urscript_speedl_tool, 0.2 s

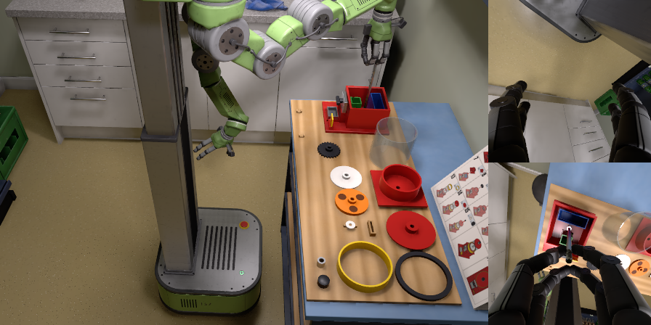R 437 820 1332, 1 100 0, 29 -1 -96, 4, tips 18 -11 146, 18 10 146, -18 6 145, -18 -5 145. L -119 1349 1448, -43 87 26, -82 -25 -51, 126, tips 18 74 147, 18 -74 147, -18 -74 147, -18 74 147. Base. Camera 1939, 1 70 71, 100 -1 0

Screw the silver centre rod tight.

speedl(in_tool([0.000, 0.000, 0.000, 0.00, 0.00, 0.00]), a=5) # right
rq_move(255) # right
set_thumb([0.000, 0.000, 0.000]) # right
set_index([0.000, 0.000, 0.000]) # right
set_middle([0.000, 0.000, 0.000]) # right
set_ring([0.000, 0.000, 0.000]) # right
speedl(in_tool([0.000, 0.000, 0.000, 0.00, 0.00, 0.00]), a=5) # left
rq_move(0) # left
set_thumb([0.000, 0.000, 0.000]) # left
set_index([0.000, 0.000, 0.000]) # left
set_middle([0.000, 0.000, 0.000]) # left
set_ring([0.000, 0.000, 0.000]) # left
set_base([0.000, 0.000, 0.00])
